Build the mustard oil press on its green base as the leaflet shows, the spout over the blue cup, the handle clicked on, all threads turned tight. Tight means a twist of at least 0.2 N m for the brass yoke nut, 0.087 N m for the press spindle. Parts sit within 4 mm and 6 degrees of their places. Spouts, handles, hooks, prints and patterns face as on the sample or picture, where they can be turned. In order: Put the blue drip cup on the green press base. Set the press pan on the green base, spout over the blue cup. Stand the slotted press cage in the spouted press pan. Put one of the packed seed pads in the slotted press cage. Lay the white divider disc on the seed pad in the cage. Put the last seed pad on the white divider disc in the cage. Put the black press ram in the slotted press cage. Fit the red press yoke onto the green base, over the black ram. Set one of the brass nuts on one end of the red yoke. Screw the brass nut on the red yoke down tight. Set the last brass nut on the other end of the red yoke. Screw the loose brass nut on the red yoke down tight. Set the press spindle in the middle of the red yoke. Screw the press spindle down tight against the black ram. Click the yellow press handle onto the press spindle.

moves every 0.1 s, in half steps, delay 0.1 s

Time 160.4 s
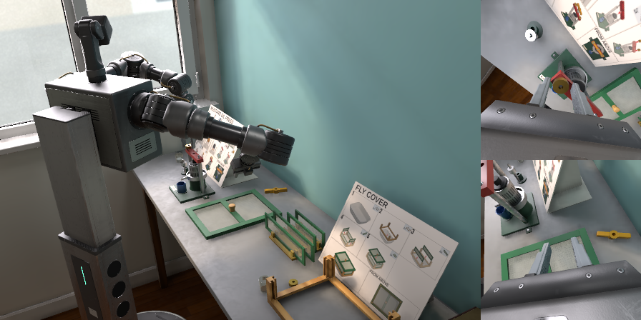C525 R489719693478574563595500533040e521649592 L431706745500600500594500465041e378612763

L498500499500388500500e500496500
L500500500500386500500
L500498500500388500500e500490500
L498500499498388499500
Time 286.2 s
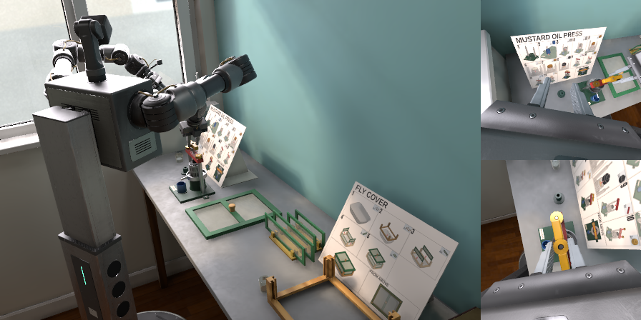C525 R437698732482591538590500543027e496606676 L411659792567574499498500400040e305596772

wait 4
R500502500
R500506500
R500510500
R500514500
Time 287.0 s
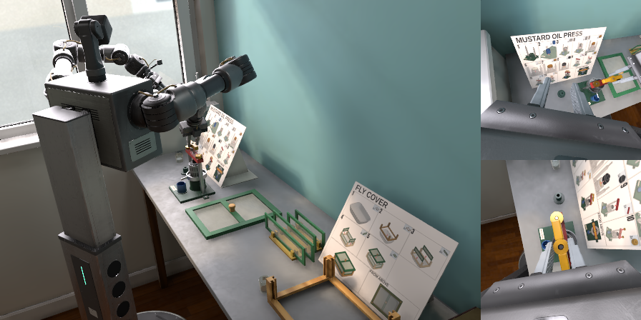C525 R437698732481591538590500543027e496607676 L410659792567574499498500400040e305596772

R500518500
R500522500
R500526500
R500530500
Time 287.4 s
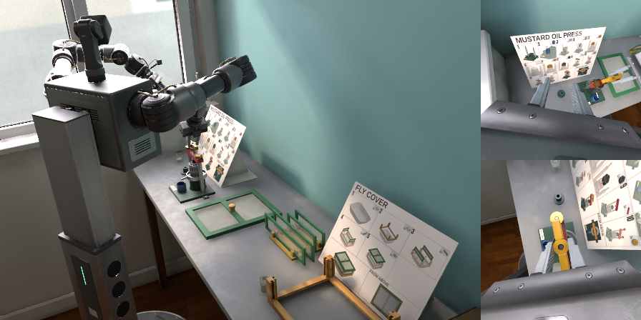C525 R437698732482590539590500543027e496607676 L410659792567574499498500400040e305596772

R500532500
R502502504500500500500
R502502501497500501500
hold
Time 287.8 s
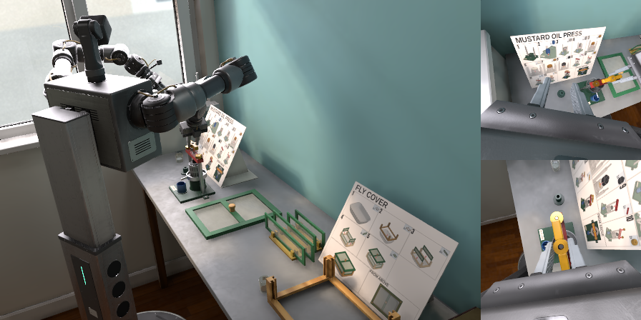C525 R437698732481590539590500543027e497607676 L410659792567574499498500400040e305596772

hold
hold
hold
hold
R500506500496500499500
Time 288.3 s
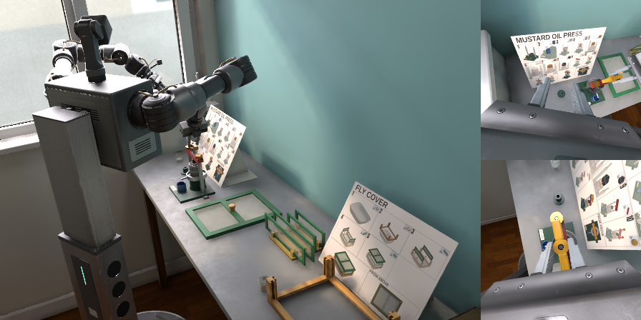C525 R437698732482590539590500543027e496607676 L410659792567574499498500400040e305596772

R498508499
R498512499
R499514497
R501518498
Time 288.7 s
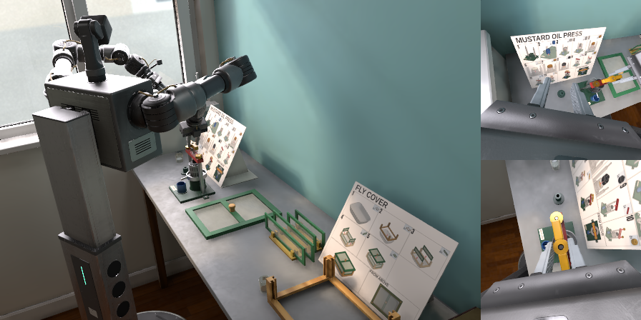C525 R437698732482590539590500543027e496607676 L410659792567574499498500400040e305596772

R501520498
R501524498
R501526498496500499500
hold
R502502504500500500500
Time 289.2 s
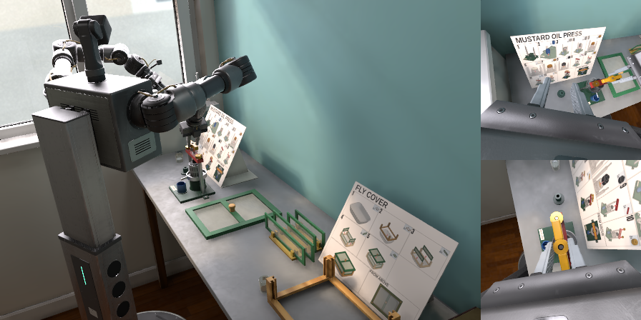C525 R437698732482590539590500543027e496607676 L410659792567574499498500400040e305596772

R502502501497500501500
hold
hold
hold
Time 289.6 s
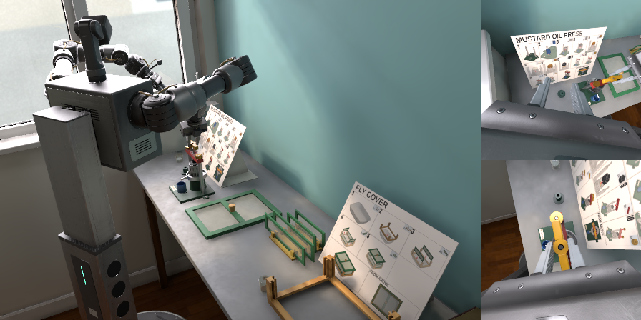C525 R437698732482591538590500543027e496607676 L410659792567574499498500400040e305596772

hold
R500504500
R499504497498498499500
R499506497
R498508499
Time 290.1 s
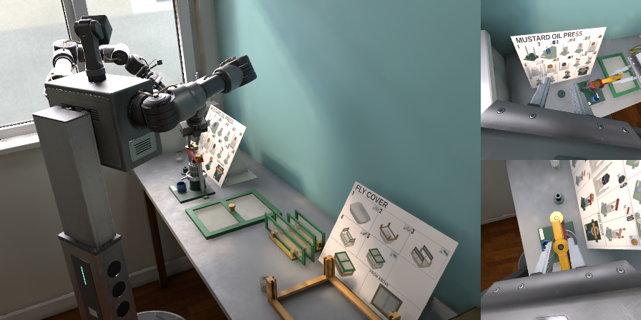C525 R437698732482590539590500543027e496607676 L410659792567574499498500400040e305596772

R499510497
R499512497
R501514498496500499500
hold
R501516498
R501518498
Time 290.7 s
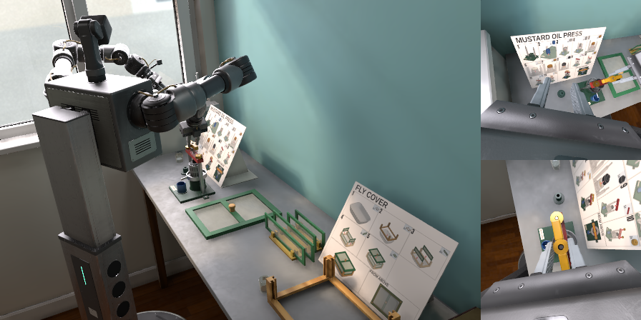C525 R437698732482590539590500543027e496607676 L410659792567574499498500400040e305596772

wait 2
R501510498
R501504498496500499510
R501504498496500499509
hold
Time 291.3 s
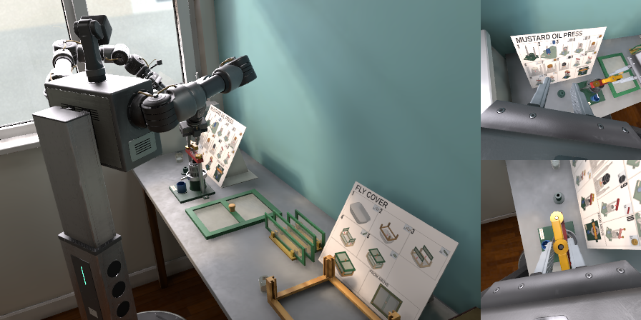C525 R437699732482591537590500543036e496607676 L410659792567574499498500400040e305596772

R498500499
R498496499
R498492499
R500486500
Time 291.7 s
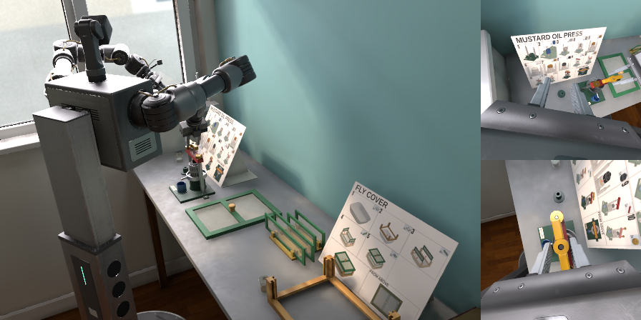C525 R437698732482591537590500543036e496607677 L410659792567574499498500400040e305596772

R500480500
R500478500500500500464
R498484503
R497492508
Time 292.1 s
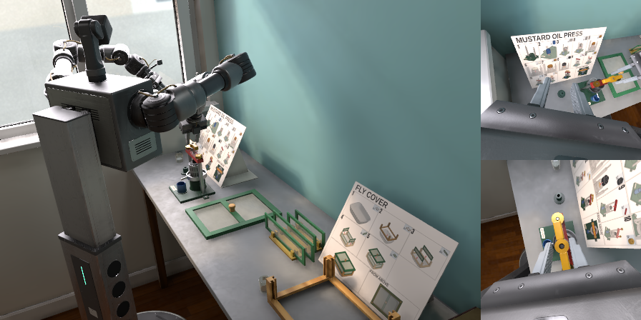C525 R437694732482591537590500543018e495604676 L411659792567574499498500400040e305596772

R497498508
hold
R500504500
R501506498
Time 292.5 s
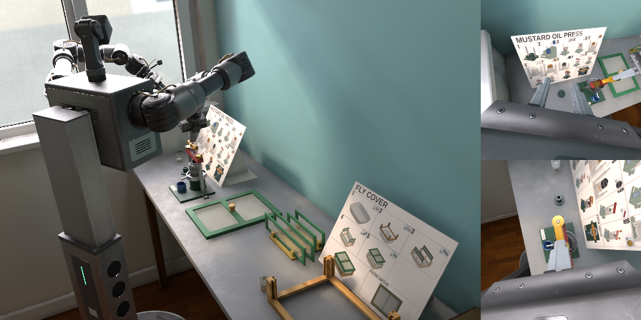C525 R436694733482591537590500543000e495604677 L410659792567574499498500400040e305596772

hold
R500502500
hold
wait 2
R500502500
